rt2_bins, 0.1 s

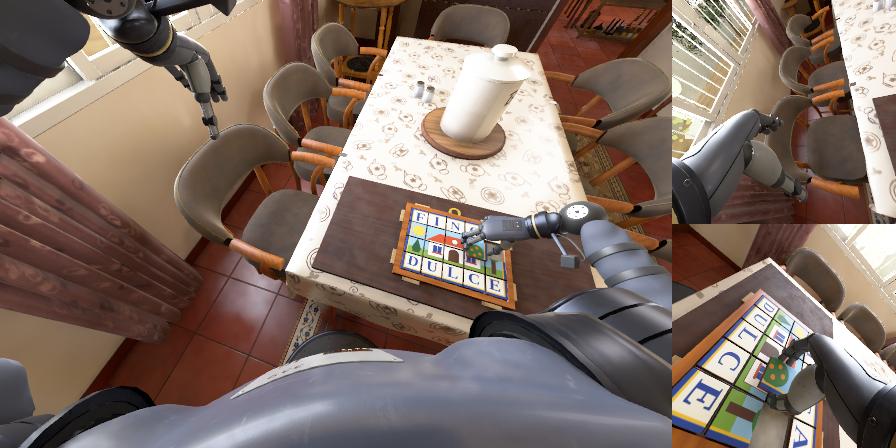R 328 -469 67, 2 4 -100, 49 87 4, 51, tips 15 12 124, 24 78 126, 6 78 125, -10 43 56, -22 42 51. L 539 131 420, 0 0 -100, -100 0 0, 96, tips 15 12 123, 21 -106 124, 4 -106 125, -13 -107 122, -28 -104 102. Base. Camera 118 -12 654, 53 -10 -84, -18 -98 0

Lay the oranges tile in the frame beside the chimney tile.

0 127 113 126 129 128 128 160 128 128 128 128 128 128 128 128 128 128 128 128 128 128 128 128 128 128 128 128 128 0 128 128 128 128 128 128 128 128 128 128 128 128 128 128 128 128 128 128
